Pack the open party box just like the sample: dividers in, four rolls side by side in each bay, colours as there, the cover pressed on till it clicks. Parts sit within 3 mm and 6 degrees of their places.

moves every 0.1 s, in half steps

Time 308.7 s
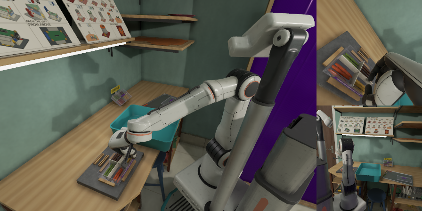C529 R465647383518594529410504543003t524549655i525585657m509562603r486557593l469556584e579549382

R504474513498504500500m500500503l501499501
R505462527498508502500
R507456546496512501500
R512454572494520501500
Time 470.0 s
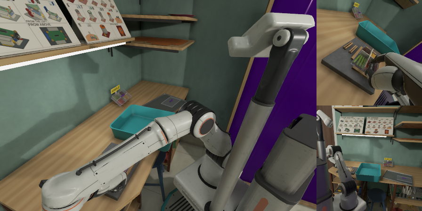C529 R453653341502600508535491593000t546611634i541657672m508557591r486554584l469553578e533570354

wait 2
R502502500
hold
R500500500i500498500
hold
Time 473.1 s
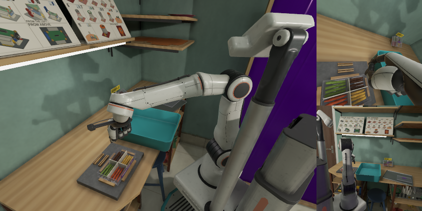C529 R458632386513599492450514586000t546611634i541656672m508557591r486554584l469553578e571550381

R506486564497470495500
R504492552498478498500
R503496527500488500500
R504498509
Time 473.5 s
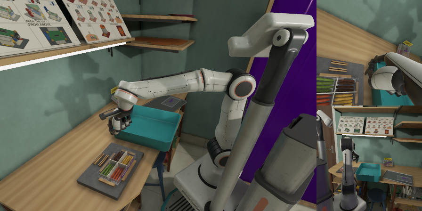C529 R459630397518598492436518575000t546611634i541656672m508557591r486554584l469553578e575549383

hold
hold
hold
R502498500500500500500t500491512i497499501m500500501
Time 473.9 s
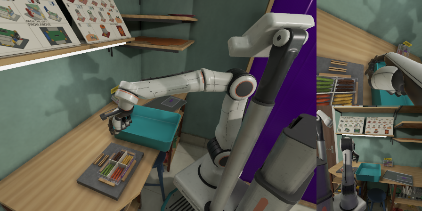C529 R459630397517598493436517575000t546611634i541656672m508557591r486554584l469553578e576549383

Rt496463533i491497502m501501504r500500501
Rt486410544i488495503m501501508r500501505l500501502
Rt481397529i489494503m501504512l501501504
Rt482428509i490495502r500502507
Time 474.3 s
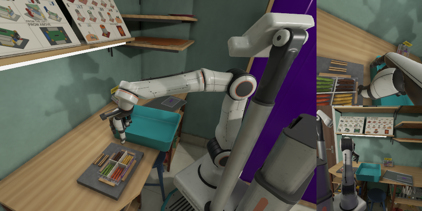C529 R459630397518598493436517575056t534527681i528651675m509559600r486555588l469554580e575549383

Rt487459495m500503506r500502505
Rt493481495r500502504l500501502
Rt497489497l501501502
R502496502t499502500i499498501l501501503
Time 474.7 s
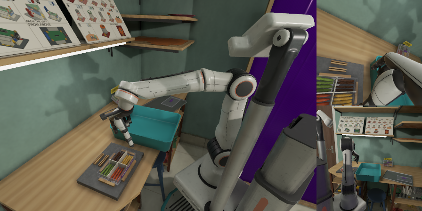C529 R459630397518598493436517575098t521486676i522648676m509562606r486557593l470554583e575549383

R501484504t500510501i499492502r500500501
R502472511t500514501i499490501l500501501
R506464530i500487501
R510464551500498500500i500488500
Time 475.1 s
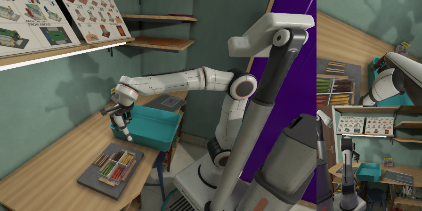C529 R459625400518598493436517575078t521499679i521636678m509562606r486557594l470555585e576549383

R513468576500496502500i500489500
R517478597502496502500t500502498i500489500
R524492615501496504500t500508500i500489500
R529504622501496504500t500511500i500489500
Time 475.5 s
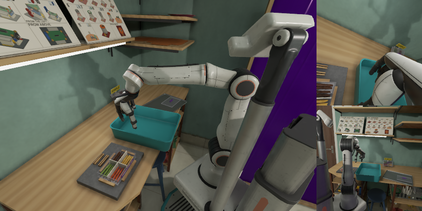C529 R463621421516598493434516573065t521504677i521620678m509562606r486557594l470556585e580549384

R532516625503496505500t500511500i500489492
R534522627503494505500t500510500i501488485
R540524626503494505500t500509498i502489480
R543524621505496505500t500509493i502490487
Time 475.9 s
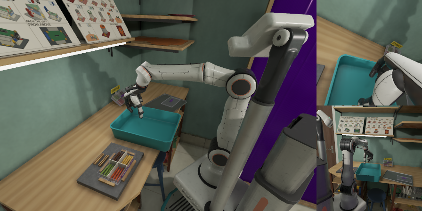C529 R470625448514599494430514570043t521518676i523603662m509562606r486557594l470556585e579549385

R547524621505496507500t501510485i502490494
R547524621505494507500t501509484i501490499
R550524618503494505500t501509486i501489500
R554526619503494505500t501511492i500495500
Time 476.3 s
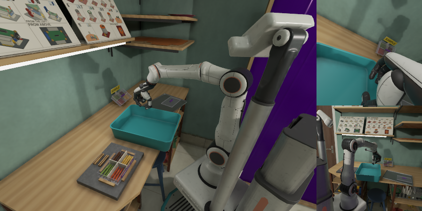C529 R480630475511599495426511567023t523531658i525590657m509562605r486557594l470556585e576550389

R557524615505496505500t501510496i500496500
R561524614505496505500t501507499i500498500
R565524613503494505500t501504500
R568526611503494505500
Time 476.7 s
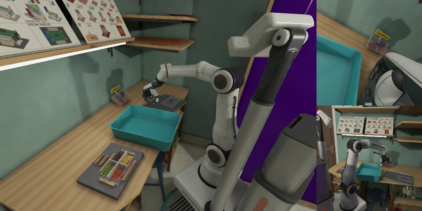C529 R493636500508600497423508563011t524541655i525587657m509561605r486557594l470556585e572551399

R570524610503494507500t500503500
R572524610503496507500t500504500
R573524604503496505500t500504500
R577524603504494503500t500501499i500496499m500500499r500500499l500500499
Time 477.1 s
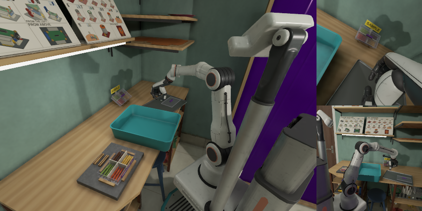C529 R509641524504600498420504560007t524546655i525587657m509561605r486557594l470556585e571556414

R580524601503496505500t500501500i500499500m500501500r500500499l501500500
R579522595503496505500t500501499i500498499l501500500
R578520589504496503500t500501500i500501500m500500501r500500501
R570520579502498502500
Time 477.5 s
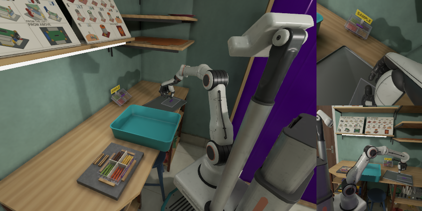C529 R526646546501600499417502556005t524547654i525586657m509562605r486557594l470556584e574564431

R559520563502498502500
R548520548502498502500
R531518531
R517518518502500500500
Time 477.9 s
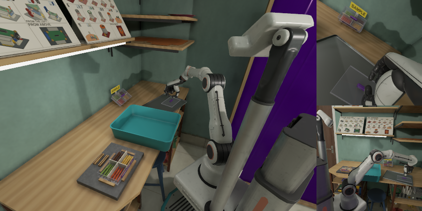C529 R537651557500600499417500555006t524547654i525586657m509562606r486557594l470556585e577572442

R507510505
hold
hold
hold
